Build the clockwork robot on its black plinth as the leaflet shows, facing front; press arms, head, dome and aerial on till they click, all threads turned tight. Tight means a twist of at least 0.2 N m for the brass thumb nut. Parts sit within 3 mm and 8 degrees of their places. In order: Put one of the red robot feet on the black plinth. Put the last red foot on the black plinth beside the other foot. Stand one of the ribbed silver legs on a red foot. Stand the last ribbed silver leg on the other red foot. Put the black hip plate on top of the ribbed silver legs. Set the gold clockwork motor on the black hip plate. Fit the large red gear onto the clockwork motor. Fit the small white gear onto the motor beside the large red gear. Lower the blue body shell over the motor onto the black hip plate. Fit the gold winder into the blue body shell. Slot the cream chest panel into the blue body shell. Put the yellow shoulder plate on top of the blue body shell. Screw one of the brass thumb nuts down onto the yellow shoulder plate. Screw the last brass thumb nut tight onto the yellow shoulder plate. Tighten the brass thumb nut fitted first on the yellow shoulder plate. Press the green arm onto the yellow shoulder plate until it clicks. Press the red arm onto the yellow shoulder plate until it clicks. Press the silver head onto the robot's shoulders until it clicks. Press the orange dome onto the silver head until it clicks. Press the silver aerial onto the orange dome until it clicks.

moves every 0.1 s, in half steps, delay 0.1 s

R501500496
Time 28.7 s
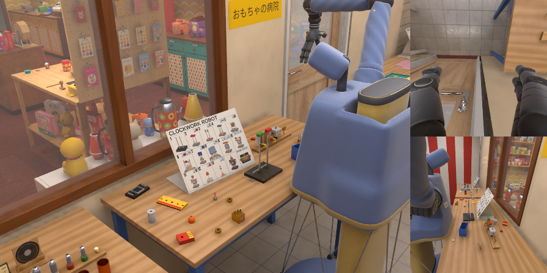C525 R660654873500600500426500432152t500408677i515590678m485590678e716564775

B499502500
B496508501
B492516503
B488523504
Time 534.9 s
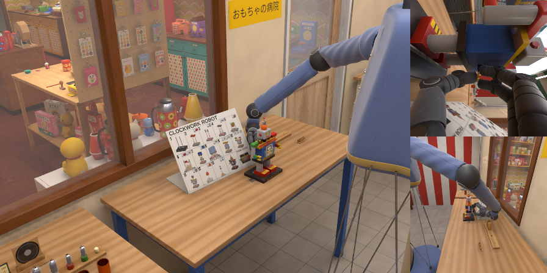C525 R551717682493501400493400500000t500487658i515510660m485509659e639625742

Rt500505498
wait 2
Rt500502499i500497499m500498499
Rt500500499i500499500m500499500
Rt500498500i500501500m500501500
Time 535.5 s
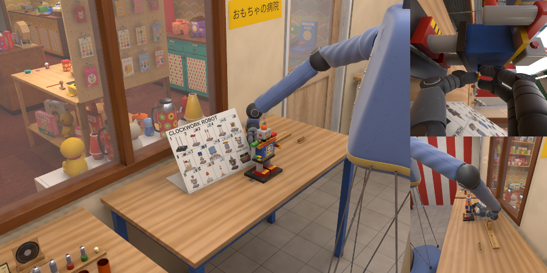C525 R551717682493501400493400500000t500487658i515510660m485509660e639625742

Rt500497500i500503500m500503500
Rt500496500i500504500m500505500
Rt500493500i500509500m500509500
Ri500508500m500509500
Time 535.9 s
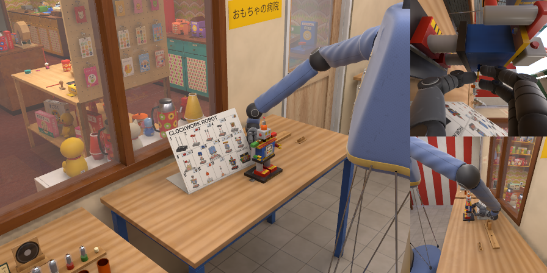C525 R551717682493501400493400500007t500483659i515513660m485513660e639625742

hold
hold
hold
hold
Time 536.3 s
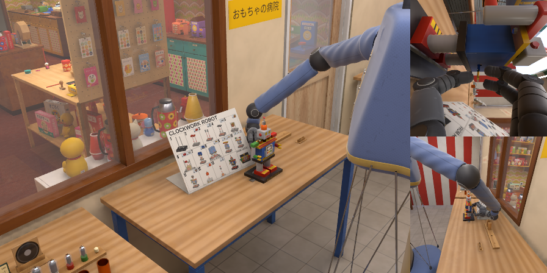C525 R551717682493501400493400500019t500478659i515520660m485520660e639625742

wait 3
R504500501502500498500
R505500505
R506500510505500497500
R510502510507498495500
R513500515508498493500
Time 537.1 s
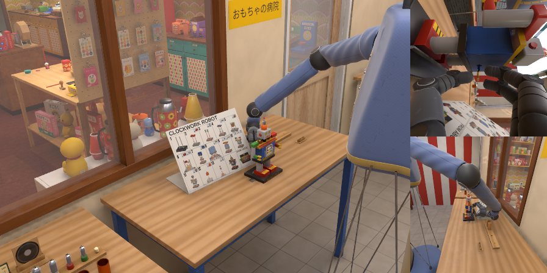C525 R552717684493504400491400497019t500478659i515520660m485520660e639622743

R512498521508500493500
R515498526510500492500
R516496528510498492500
R516492530510498490500
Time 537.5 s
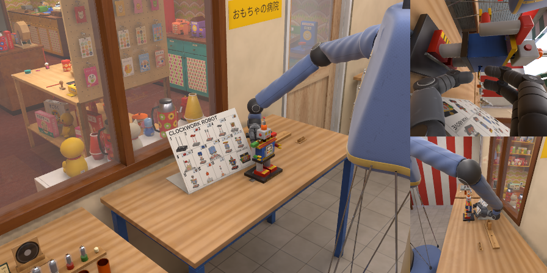C525 R554717689493509401486401492019t500478659i515520660m485520660e641619745

R518488531513498488500
R523478534515498487500
R527470535518498485500
R530464531518498483500
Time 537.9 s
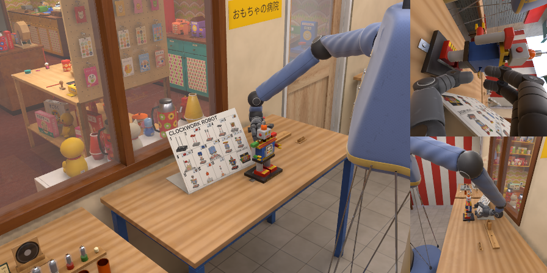C525 R559714696495519402478404483019t500478659i515520660m485520660e642610748

R531458527519498480500
R531450525520500472500
R530446521521500468500
R530444513524500466500e514434513
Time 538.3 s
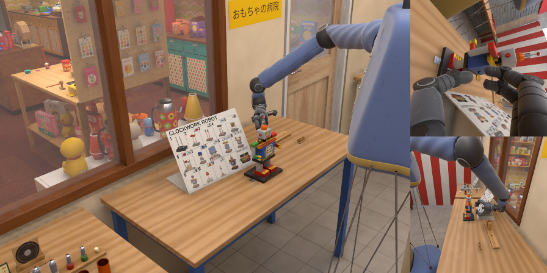C525 R565705703499533406462413470019t500478659i515520660m485521660e649597752

R529440508524500466500e512436511
R525438506526496475500e509436506
R523440505527490488500
R522442503530480504500
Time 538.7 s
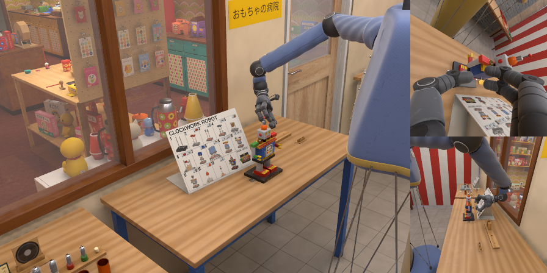C525 R572691707508551415443432454019t500478659i515520660m485521660e657580754

R520444500531470519500
R520446500532460533500
R520448500533452546500
R520452502533448554500e566450498
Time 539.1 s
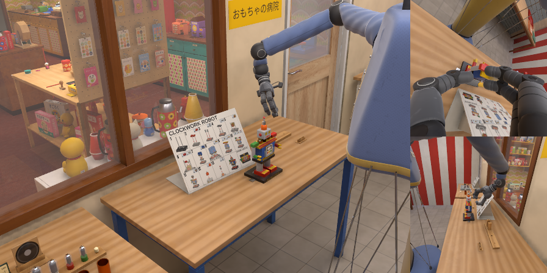C525 R576681708514569429464437431019t500478659i515520660m485521660e663571755

R518456502533446556500
R518458502531448556500
R518464502529450555500
R516468501526454551500
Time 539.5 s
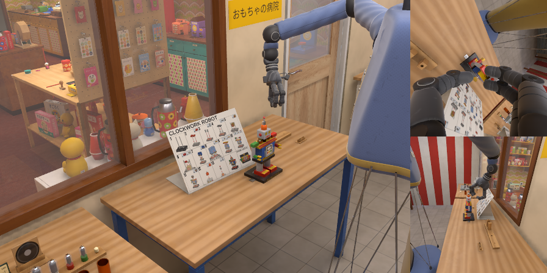C525 R581671710501590456527458413019t500478659i515520660m485521660e687564754

R514470501523458544500
R514476501521464537500
R512480501518472532500
R510482500514478528500
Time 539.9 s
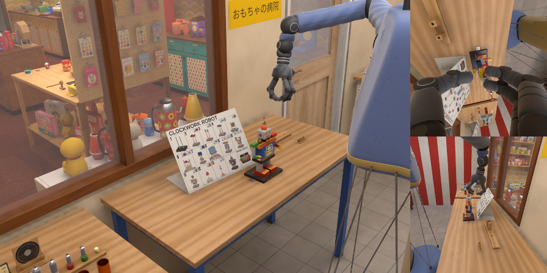C525 R583665711482594470562487422019t500478659i515520660m485521660e706568751

R508488500510484519500
R504494499506492510500
R501498496
hold
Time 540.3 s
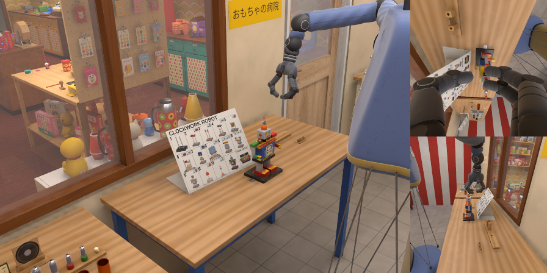C525 R584662711473593474570500428019t500478659i515520660m485521660e712571750

hold
Rt500496500i500504500m500504500
Rt500488500i500512500m500512500
Rt500483506i500520510m500520510
Rt500480515i500520516m500520516
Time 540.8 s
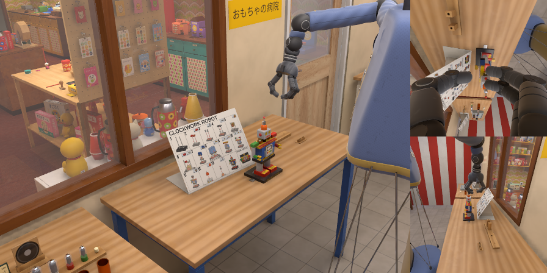C525 R584662711473593474570500428028t500474658i515525660m485525660e712571750

Rt500476516i500525515m500525515
Rt500478511i500517507m500517507
Ri500514503m500513503
Rt500493501m500507501
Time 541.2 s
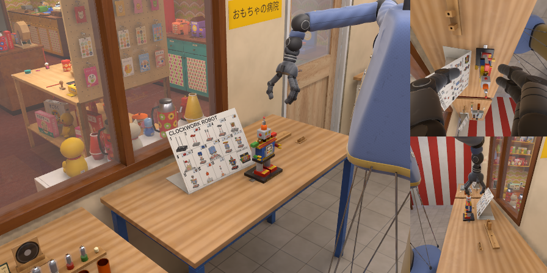C525 R584662711473593474570500428090t500442677i515555677m485555677e712571750

hold
hold
hold
hold
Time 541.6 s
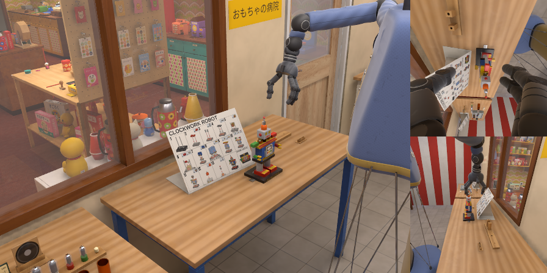C525 R584662711473593474570500428099t500438677i515560678m485560678e712571750

hold
hold
hold
hold
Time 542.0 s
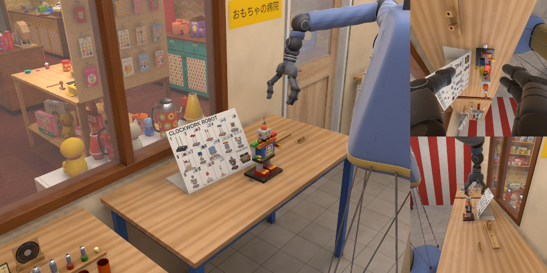C525 R584662711473593474570500428099t500438677i515560678m485560678e712571750

hold
hold
hold
hold
